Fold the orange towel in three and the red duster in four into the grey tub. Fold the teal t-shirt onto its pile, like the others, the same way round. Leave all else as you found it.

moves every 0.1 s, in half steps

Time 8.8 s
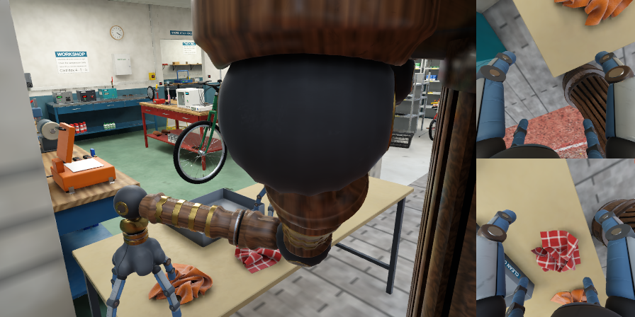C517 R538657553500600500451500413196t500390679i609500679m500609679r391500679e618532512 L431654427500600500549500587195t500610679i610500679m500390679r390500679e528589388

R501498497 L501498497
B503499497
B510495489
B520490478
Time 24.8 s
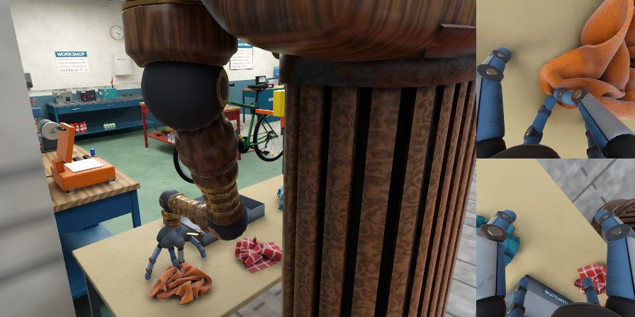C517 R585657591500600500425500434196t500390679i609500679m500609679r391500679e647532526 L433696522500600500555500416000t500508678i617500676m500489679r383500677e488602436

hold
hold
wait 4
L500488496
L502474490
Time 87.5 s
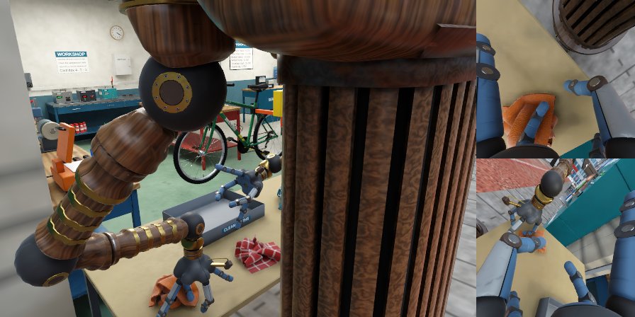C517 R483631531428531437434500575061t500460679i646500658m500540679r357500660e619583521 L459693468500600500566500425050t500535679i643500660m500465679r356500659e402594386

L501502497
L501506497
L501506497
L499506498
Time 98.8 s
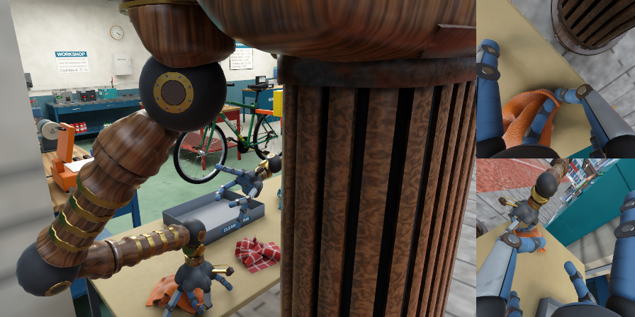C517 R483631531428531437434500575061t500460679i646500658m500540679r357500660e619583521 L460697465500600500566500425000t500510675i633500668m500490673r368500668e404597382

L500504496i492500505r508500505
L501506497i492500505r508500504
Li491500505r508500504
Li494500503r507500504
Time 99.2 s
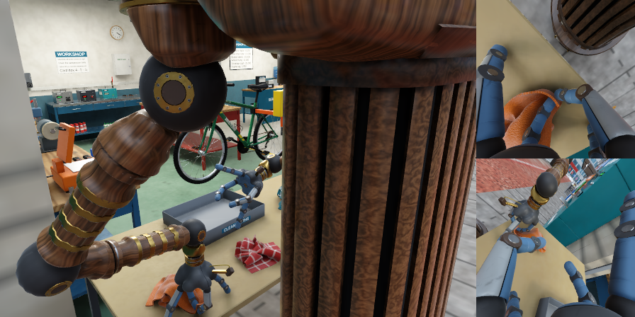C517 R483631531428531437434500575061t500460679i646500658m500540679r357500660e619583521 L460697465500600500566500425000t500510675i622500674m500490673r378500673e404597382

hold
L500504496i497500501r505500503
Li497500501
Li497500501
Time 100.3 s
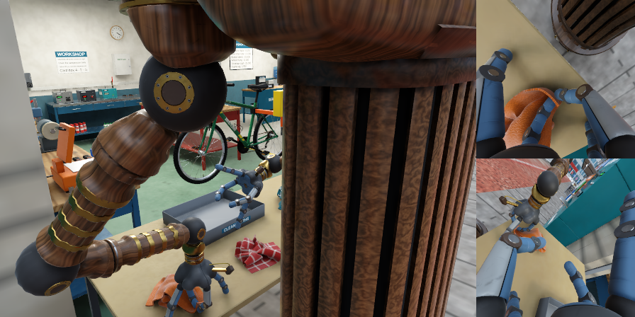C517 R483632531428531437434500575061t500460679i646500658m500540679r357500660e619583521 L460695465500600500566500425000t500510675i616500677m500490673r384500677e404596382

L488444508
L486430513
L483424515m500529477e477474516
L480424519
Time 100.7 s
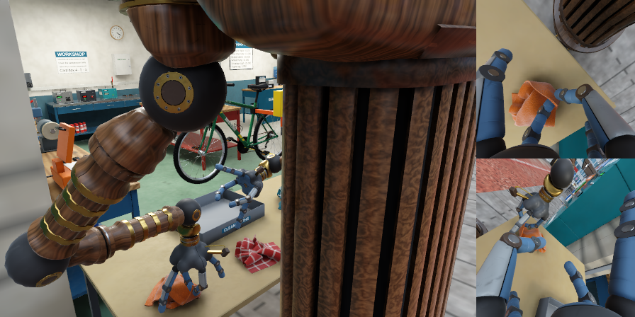C517 R483631531428531437434500575061t500460679i646500658m500540679r357500660e619583521 L457680469500600500566500425000t500510675i616500677m500490673r384500677e399592383

L477426522
L473428522
L469428524
L468428525e476468523
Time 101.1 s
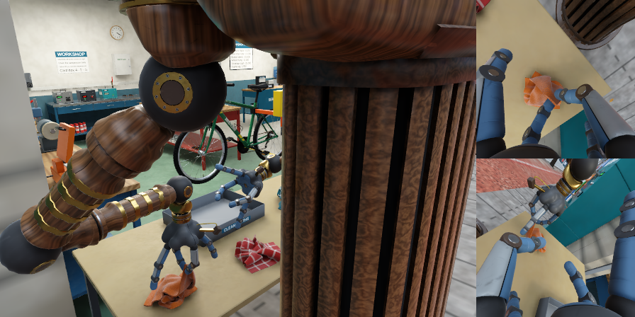C517 R483631531428531437434500575061t500460679i646500658m500540679r357500660e619583521 L451664474500600500566500425000t500510675i616500677m500490673r384500677e395587386

L471430523e477466525
L471430523
L472428520
L475426517
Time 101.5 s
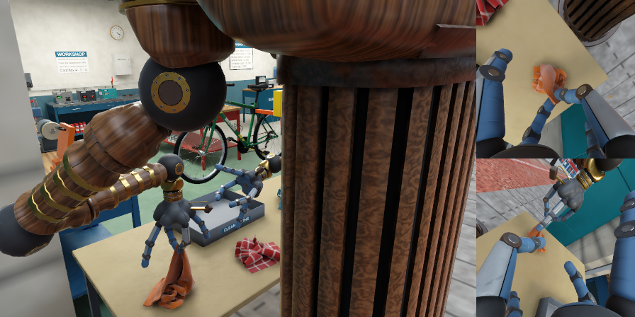C517 R483631531428531437434500575061t500460679i646500658m500540679r357500660e619583521 L444648480500600500566500425000t500510675i616500677m500490673r384500677e390580390

L478426513e481466520
L480426510e479464521
L484424508e483466520
L486424507e482462522
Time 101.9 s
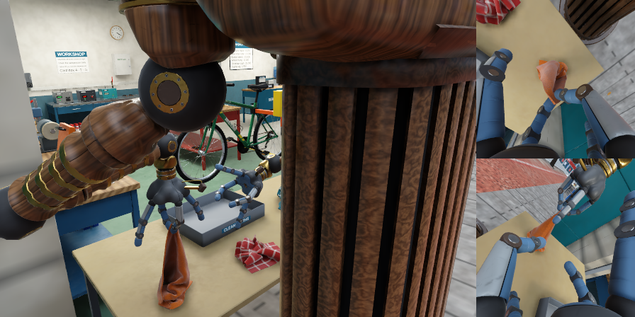C517 R483631531428531437434500575061t500460679i646500658m500540679r357500660e619583521 L440631483500600500566500425000t500510675i616500677m500490673r384500677e386573394

L486424507e468434527
L486424507e467426527
L486422507e472428525
L487422506e471420523
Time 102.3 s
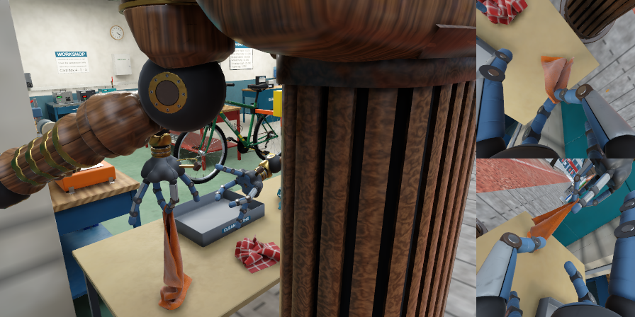C517 R483631531428531437434500575061t500460679i646500658m500540679r357500660e619583521 L437614485500600500566500425000t500510675i616500677m500490673r384500677e379558399

L487420504e476424519
L487420504e479422517
L488420503e478414515
L489418501e484424512
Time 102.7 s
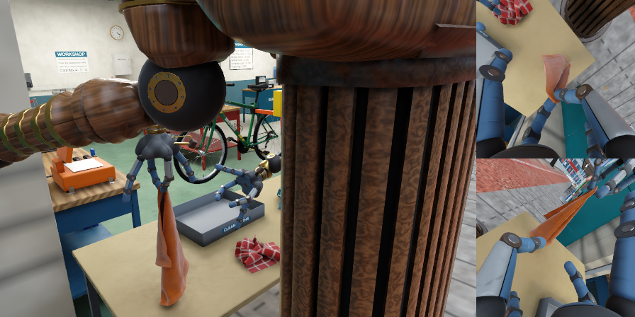C517 R483632531428531437434500575061t500460679i646500658m500540679r357500660e619583521 L434596486500600500566500425000t500510675i616500677m500490673r384500677e374540402

L491418500e489434510
L493420499e487416506
L494426496e491424504
L495432498e499452507
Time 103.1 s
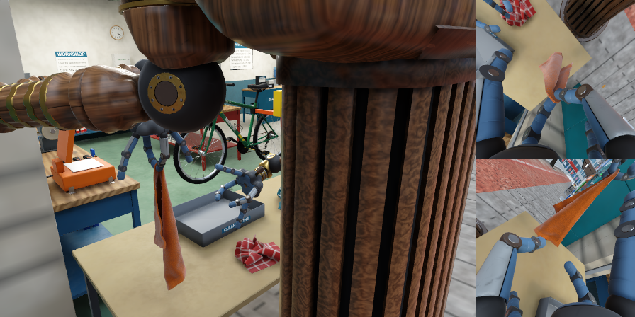C517 R483631531428531437434500575061t500460679i646500658m500540679r357500660e619583521 L433579487500600500566500425000t500510675i616500677m500490673r384500677e371523403

L496448497e501474506
L497464495e499480503
L497482495
hold
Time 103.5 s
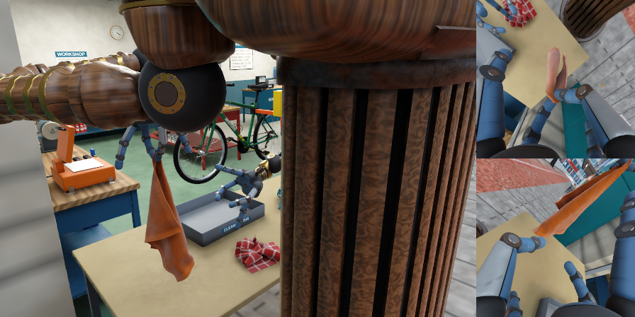C517 R483631531428531437434500575061t500460679i646500658m500540679r357500660e619583521 L433573487500600500566500425000t500510675i616500677m500490673r384500677e371518404

L499498498
hold
hold
hold
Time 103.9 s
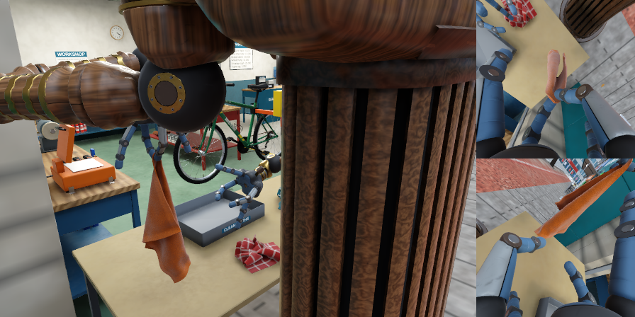C517 R483631531428531437434500575061t500460679i646500658m500540679r357500660e619583521 L433573487500600500566500425000t500510675i616500677m500490673r384500677e371518404

hold
hold
hold
hold
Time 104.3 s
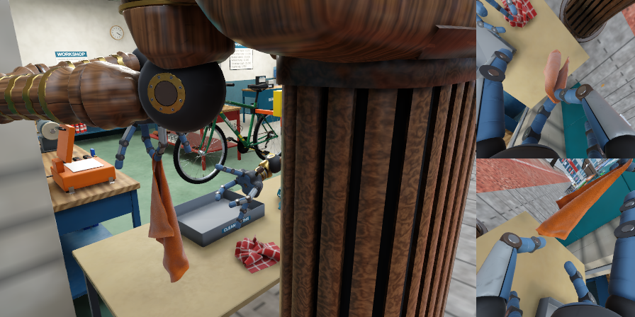C517 R483631531428531437434500575061t500460679i646500658m500540679r357500660e619583521 L433573487500600500566500425000t500510675i616500677m500490673r384500677e371518404

hold
hold
hold
hold
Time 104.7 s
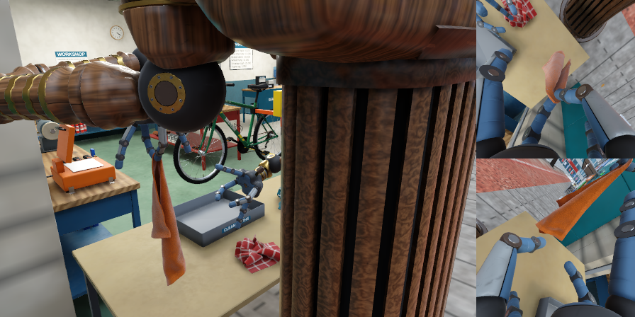C517 R483631531428531437434500575061t500460679i646500658m500540679r357500660e619583521 L433573487500600500566500425000t500510675i616500677m500490673r384500677e371518404

hold
hold
hold
hold
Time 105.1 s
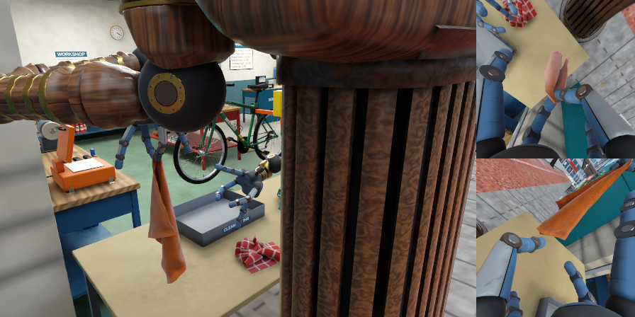C517 R483631531428531437434500575061t500460679i646500658m500540679r357500660e619583521 L433573487500600500566500425000t500510675i616500677m500490673r384500677e371518404

hold
hold
hold
hold
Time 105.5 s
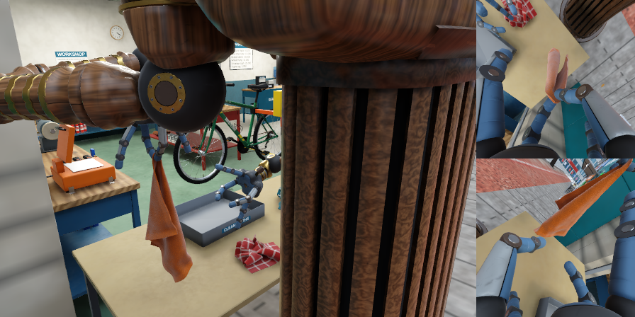C517 R483631531428531437434500575061t500460679i646500658m500540679r357500660e619583521 L433573487500600500566500425000t500510675i616500677m500490673r384500677e371518404

hold
hold
hold
hold
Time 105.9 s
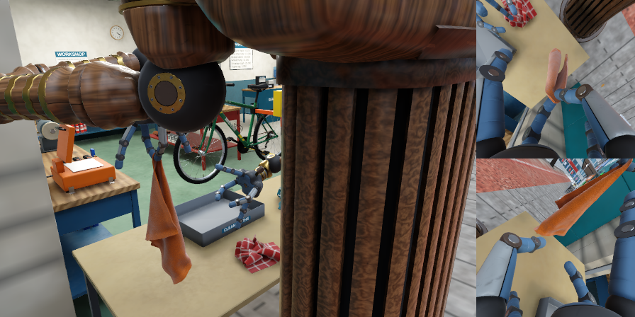C517 R483631531428531437434500575061t500460679i646500658m500540679r357500660e619583521 L433573487500600500566500425000t500510675i616500677m500490673r384500677e371518404

hold
hold
hold
hold
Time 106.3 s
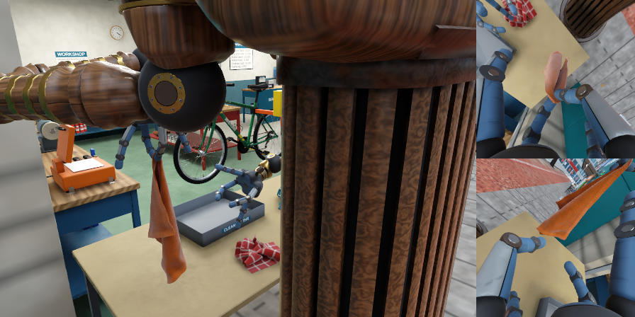C517 R483631531428531437434500575061t500460679i646500658m500540679r357500660e619583521 L433573487500600500566500425000t500510675i616500677m500490673r384500677e371518404

hold
hold
hold
hold
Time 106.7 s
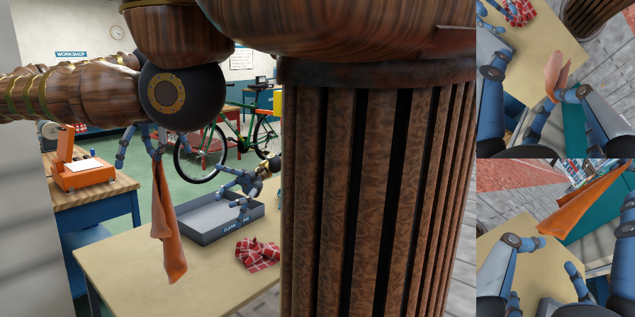C517 R483631531428531437434500575061t500460679i646500658m500540679r357500660e619583521 L433573487500600500566500425000t500510675i616500677m500490673r384500677e371518404

hold
hold
hold
hold
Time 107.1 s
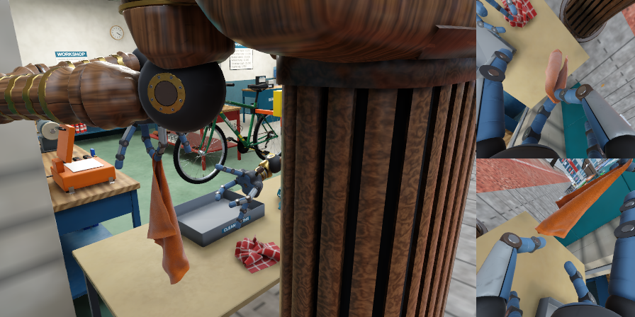C517 R483631531428531437434500575061t500460679i646500658m500540679r357500660e619583521 L433573487500600500566500425000t500510675i616500677m500490673r384500677e371518404

hold
hold
hold
hold
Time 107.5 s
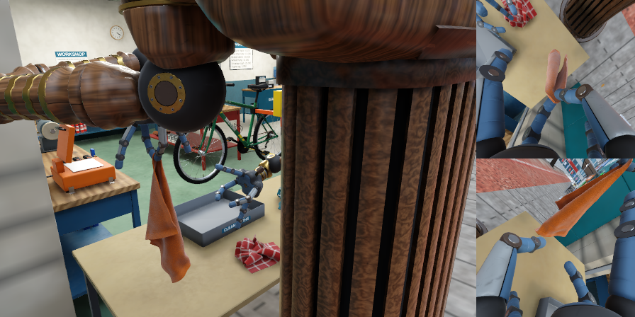C517 R483631531428531437434500575061t500460679i646500658m500540679r357500660e619583521 L433573487500600500566500425000t500510675i616500677m500490673r384500677e371518404

hold
hold
hold
hold
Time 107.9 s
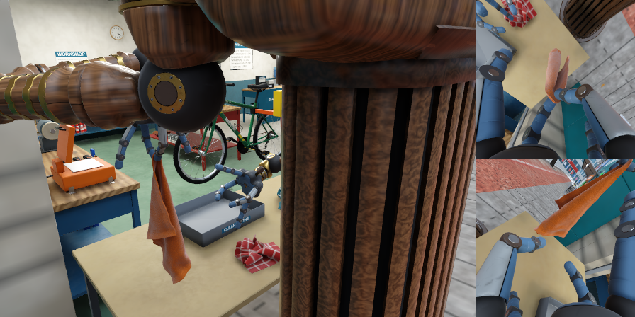C517 R483631531428531437434500575061t500460679i646500658m500540679r357500660e619583521 L433573487500600500566500425000t500510675i616500677m500490673r384500677e371518404

hold
hold
hold
hold
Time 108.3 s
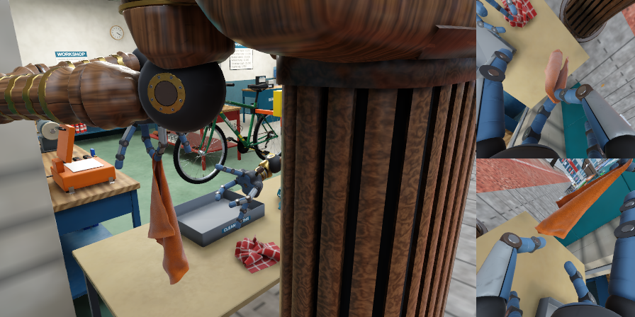C517 R483631531428531437434500575061t500460679i646500658m500540679r357500660e619583521 L433573487500600500566500425000t500510675i616500677m500490673r384500677e371518404

hold
hold
hold
hold
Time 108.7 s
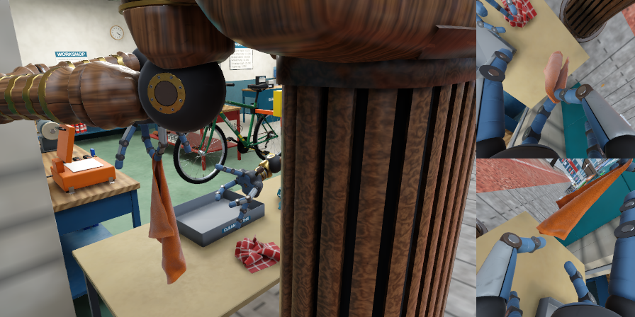C517 R483631531428531437434500575061t500460679i646500658m500540679r357500660e619583521 L433573487500600500566500425000t500510675i616500677m500490673r384500677e371518404

hold
hold
hold
hold
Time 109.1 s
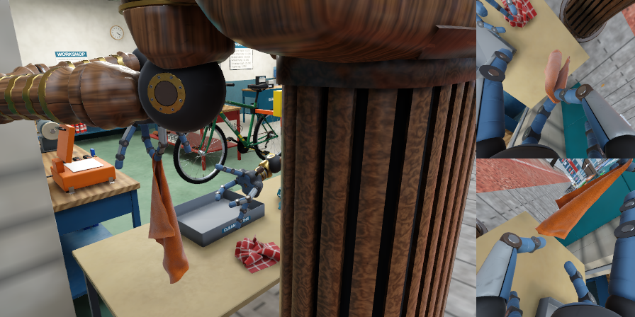C517 R483631531428531437434500575061t500460679i646500658m500540679r357500660e619583521 L433573487500600500566500425000t500510675i616500677m500490673r384500677e371518404

hold
hold
hold
hold
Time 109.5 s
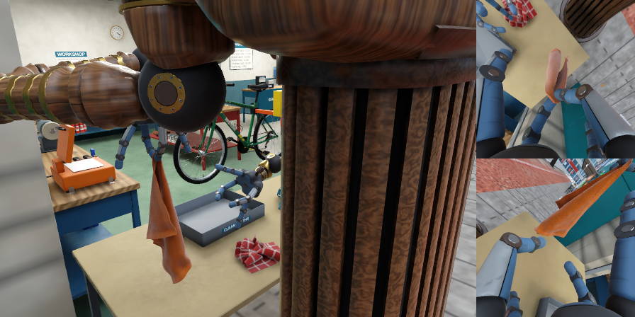C517 R483631531428531437434500575061t500460679i646500658m500540679r357500660e619583521 L433573487500600500566500425000t500510675i616500677m500490673r384500677e371518404

hold
hold
hold
hold
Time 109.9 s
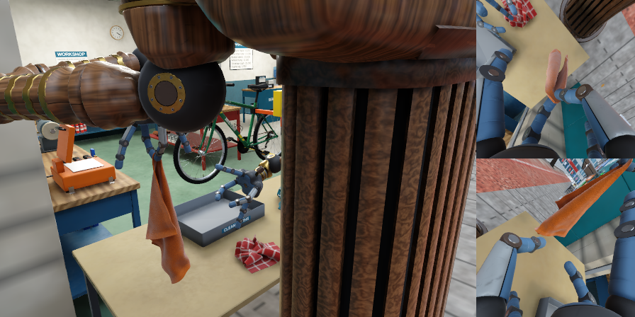C517 R483631531428531437434500575061t500460679i646500658m500540679r357500660e619583521 L433573487500600500566500425000t500510675i616500677m500490673r384500677e371518404

hold
hold
hold
hold
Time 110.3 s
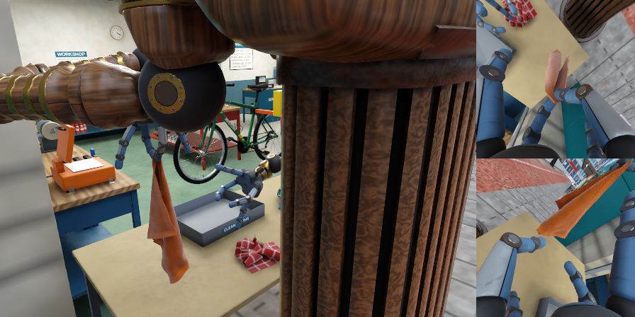C517 R483631531428531437434500575061t500460679i646500658m500540679r357500660e619583521 L433573487500600500566500425000t500510675i616500677m500490673r384500677e371518404

hold
hold
hold
hold
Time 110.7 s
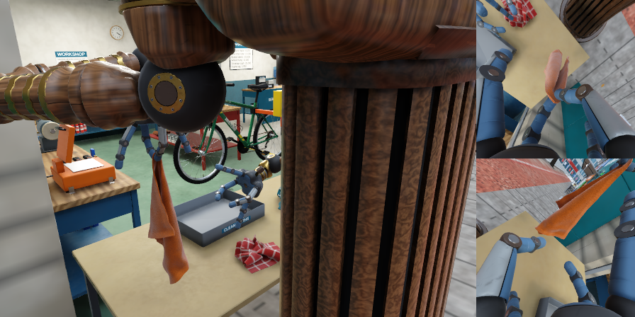C517 R483631531428531437434500575061t500460679i646500658m500540679r357500660e619583521 L433573487500600500566500425000t500510675i616500677m500490673r384500677e371518404

hold
hold
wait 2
R496498493t500504500m500496500 L500498496500496500500
R494496487t500509500m500490500 L500498496500490500500
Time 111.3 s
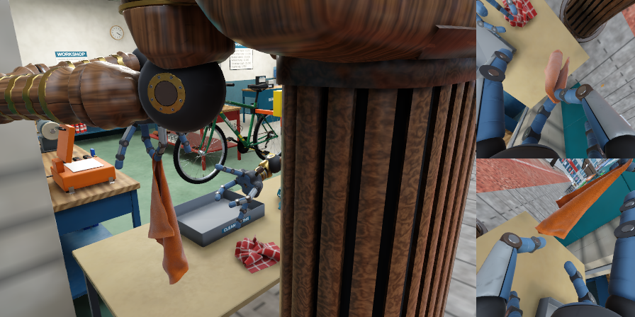C517 R483631530428531437434500575059t500461679i646500658m500539679r357500660e619583521 L433573487500600500567500426000t500510675i616500677m500490673r384500677e371518404

R492496484t500503499m500496499r498500498 L500498496500486500500
R491496482498500501500t500512495i497500502m500482492r501500500 L500498496500482500500
R489494481t500504500i500500499m500496500r497500497 L500498496500480500500
R488494479t500502502i501500499m500499502 L501500497500480500500
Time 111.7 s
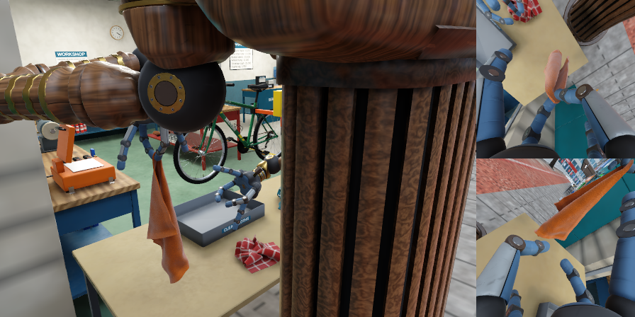C517 R481631527428530437434500575034t500472676i644500659m500526675r360500663e619584520 L433572487500600500576500435000t500510675i616500677m500490673r384500677e371518404

R488496479t500499503m500503504 L501500497500480500500
R490496480501500502500t500505498i500500501m500493497r496500497 L500498496500480500500
R490494480499500503500t500517491i493500506m500476487r501500500 L500498496502480499500
R488494479t500504499i499500501m500495498r497500497e492502502 L500498496503480501500
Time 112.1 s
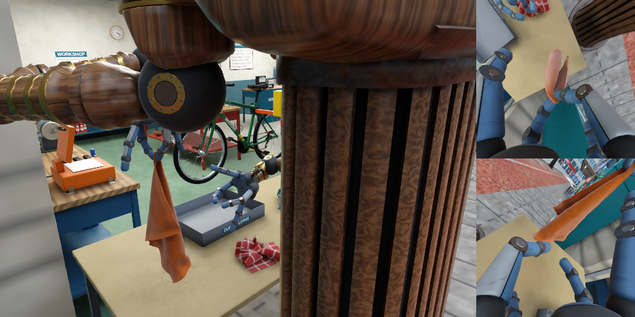C517 R478630523428529437434500575024t500477676i644500659m500521675r357500660e618585519 L433573487500600500585500448000t500510675i616500677m500490673r384500677e371518404

R488496479t500506497i498500502m500491496r502500501e491500504 L500498496501480502500
R489496481t500491506i505500496m500514508r496500497e492502502 L500498496500480500500
R490496480498500501500t500493504i504500496e492504502 L499500498500480500500
R490494480m500511505e492504502 L499498498500480500500
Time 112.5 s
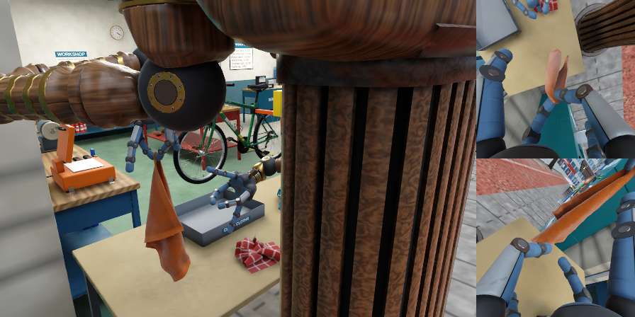C517 R476629520428528437434500575029t500475678i643500660m500524677r354500658e618585519 L433573487500600500593500462000t500510675i616500677m501490673r384500677e371518404

R489494481i504500497 L500498496500480500500
R489494481t500499500i505500496 L500498496500480500500
R490496480501500502500i503500497 L500498496502480499500
R490496480499500503500 L500498496502480499500
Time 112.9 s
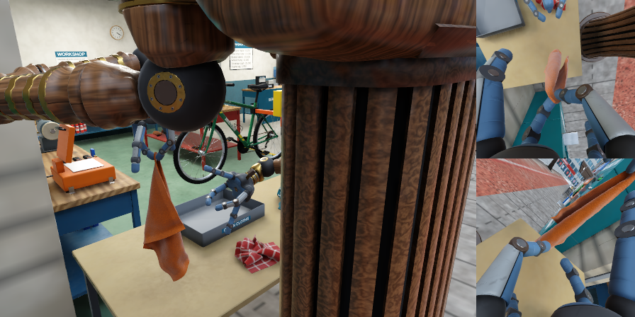C517 R473629516428528437434500575036t500472679i646500657m500528679r354500657e617586518 L433573487500600500597500477000t500510675i616500677m501490673r384500677e371518404

R489494481 L500498496500480500500e502494504
R488494479i503500497 L501500497500480500500
R489496481 L501500497500480500500
R489496481498500501500 L500498496500480500500
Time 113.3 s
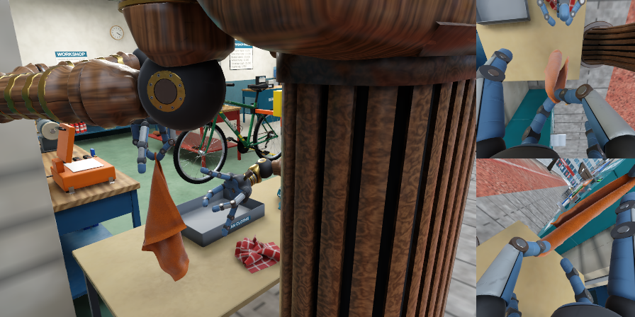C517 R471628512428527436434500575036t500472679i643500660m500528679r354500657e616587518 L433573487500600500600500493000t500510675i616500677m501490673r384500677e371517404

R490494480 L500496496500480500500
R490496480 L500498496500480500500
R489496481 L500498496500480500500
R488496479e492504506 L501498497500480500500
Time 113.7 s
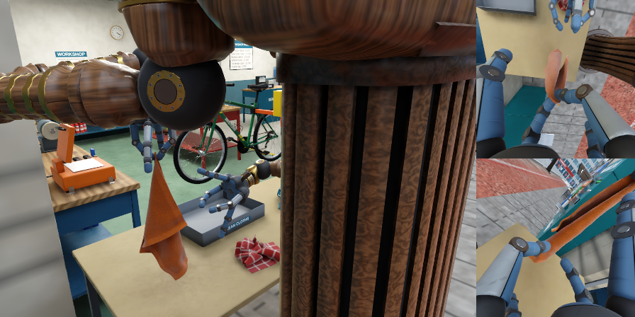C517 R468627509427526436434500575036t500472679i643500660m500528679r354500657e615589517 L433573486500600500600500509000t500510675i616500677m501490673r384500677e371518404

R490496480499500503500e492504506 L499498498501480502500e500496500
R491496482e492504502 L501500497501480502500
R491494482e491504500 L500498496502482499500
R492494484 L500498496502484499500
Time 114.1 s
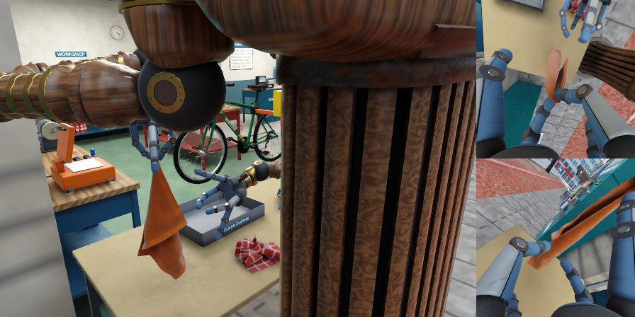C517 R466626505427525436434500575036t500472679i643500660m500528679r354500657e614589517 L433573487500600500597500524000t500510675i616500677m502490673r384500677e371517404

R494496487 L500498496500486500500
R495498489 L501498497500492500500
L501498497500496500500
hold
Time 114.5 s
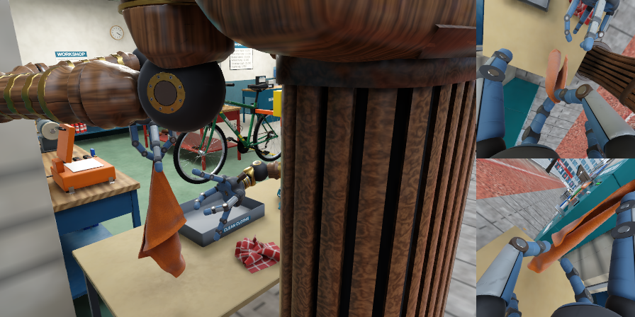C517 R464626503427525436434500575036t500472679i643500660m500528679r354500657e614590517 L433573487500600500595500531000t500510675i616500677m502490673r384500677e371517404

hold
hold
hold
hold
hold
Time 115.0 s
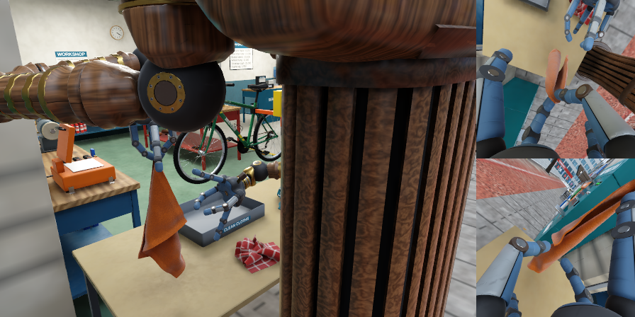C517 R465626503427525436434500575036t500472679i643500660m500528679r354500657e614590517 L433573487500600500595500531000t500510675i616500677m502490673r384500677e371517404

hold
hold
hold
hold
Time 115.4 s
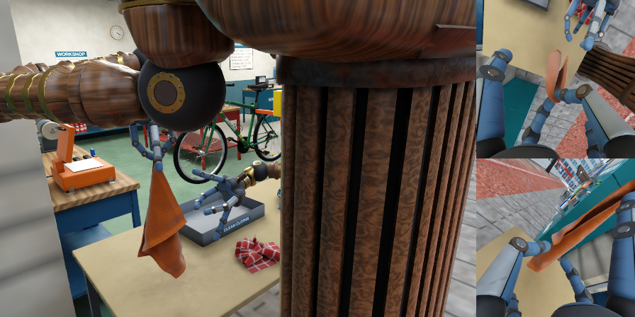C517 R465626503427525436434500575036t500472679i643500660m500528679r354500657e614590517 L433573487500600500595500531000t500510675i616500677m502490673r384500677e371517404

hold
hold
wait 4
R492500493
R485502487
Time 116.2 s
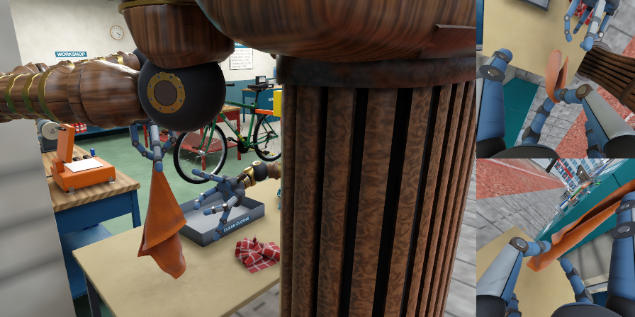C517 R464626503427525436434500575036t500472679i643500660m500528679r354500657e613590517 L433573487500600500595500531000t500510675i616500677m502490673r384500677e371517404

R479504484498500501500
R473506482
R470506479
R472504478
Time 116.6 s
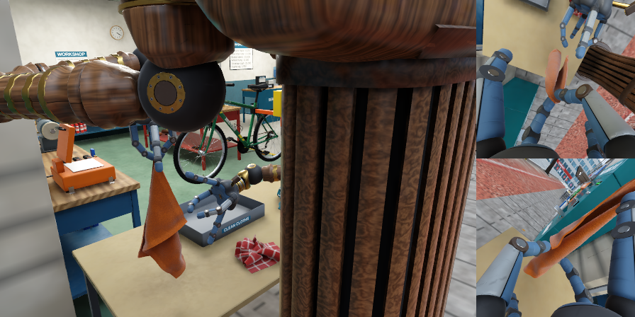C517 R458628500427524436434500575036t500472679i643500660m500528679r354500657e609592517 L433573487500600500595500531000t500510675i616500677m502490673r384500677e371517404

R472502476
R474502475e477504507
R476502474
R477502476
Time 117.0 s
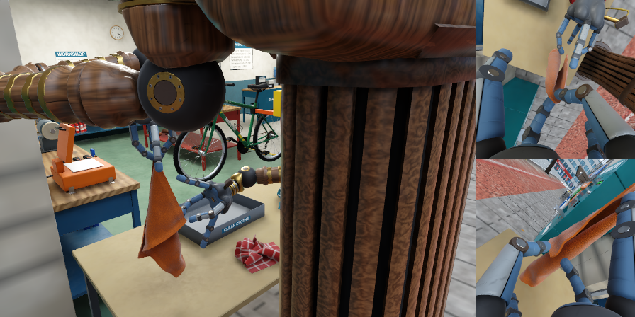C517 R452629495427524436434500575036t500472679i643500660m500528679r354500657e604594518 L433572487500600500595500531000t500510675i616500677m502490673r384500677e371517404

R477500476
R479500479
R485500483
R489498487
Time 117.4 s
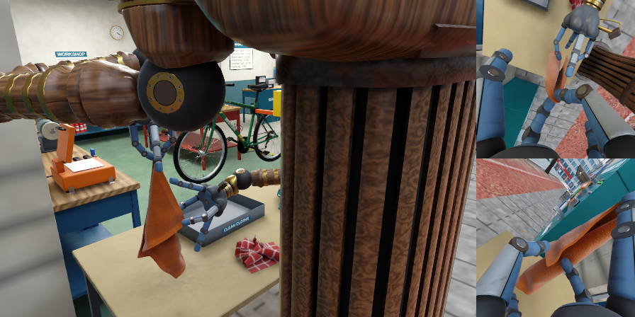C517 R447629491427524436434500575036t500472679i643500660m500528679r354500657e600595518 L433573487500600500595500531000t500510675i616500677m502490673r384500677e371517404

R496498493
hold
hold
R501498497
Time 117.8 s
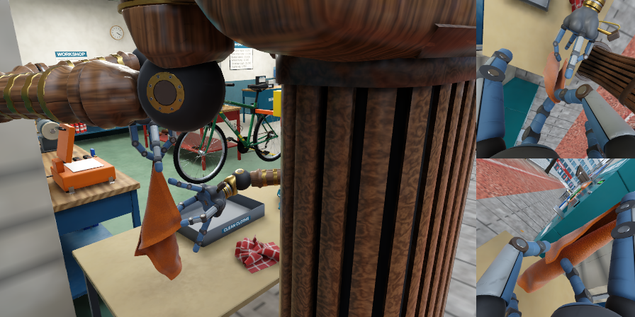C517 R447629490427524436434500575036t500472679i643500660m500528679r354500657e600595518 L433573487500600500595500531000t500510675i616500677m502490673r384500677e371517404

hold
hold
hold
hold
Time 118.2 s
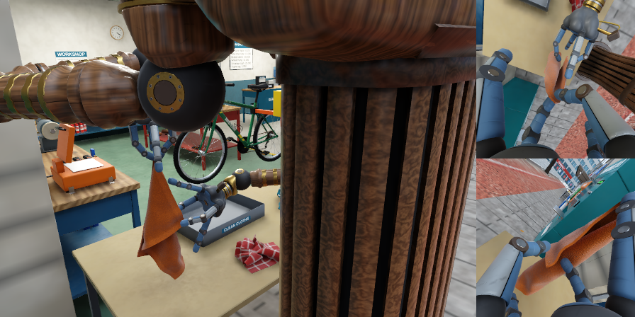C517 R447629490427524436434500575036t500472679i643500660m500528679r354500657e600595518 L433573487500600500595500531000t500510675i616500677m502490673r384500677e371517404

hold
hold
hold
hold
